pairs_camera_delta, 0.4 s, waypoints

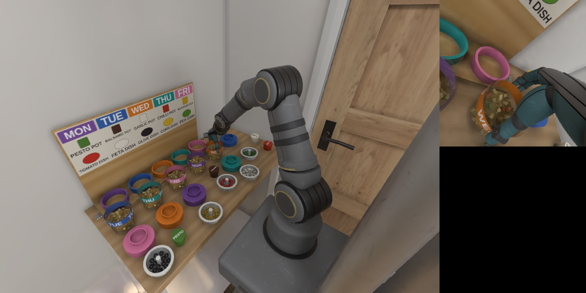R -26 -8 930, 1 81 58, -35 -54 76, 81, tips 12 -9 103, 18 87 104, 3 85 105. Base. Camera 1486, -2 -82 -58

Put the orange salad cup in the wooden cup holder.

position x=+0 y=+1 z=+0 grip=-15 thumb thumb_x=+0 thumb_y=+7 thumb_z=+2 index index_x=+0 index_y=-10 index_z=+2 middle middle_x=+0 middle_y=-4 middle_z=+0 | base forward=+0 left=+0 turn_left=+0.0
